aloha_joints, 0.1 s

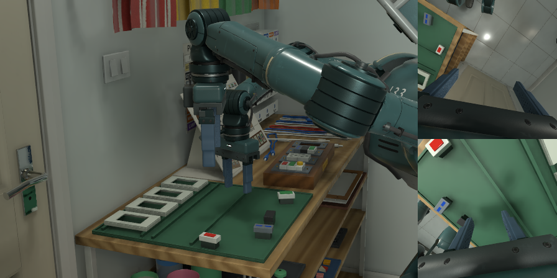R joints 104 44 -111 108 -83 77 14, 437 -184 919, -1 1 -100, 73 -69 -2, 56. L joints 116 42 -92 92 -70 104 -128, 462 207 1122, 0 0 -100, 0 100 0, 110. Torso joints 369. Base. Camera 373 1166 1396, 9 -96 -26, -100 -9 -3
[2.026, 0.738, -1.614, 1.606, -1.220, 1.819, -2.236, 1.00, 1.812, 0.771, -1.931, 1.879, -1.445, 1.339, 0.246, 0.51, 0.369, 0.000, 0.000, 0.000]

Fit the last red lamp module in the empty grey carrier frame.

[2.026, 0.738, -1.613, 1.605, -1.219, 1.819, -2.237, 1.00, 1.791, 0.576, -1.913, 1.746, -1.409, 1.318, 0.172, 0.51, 0.369, 0.000, 0.000, 0.000]
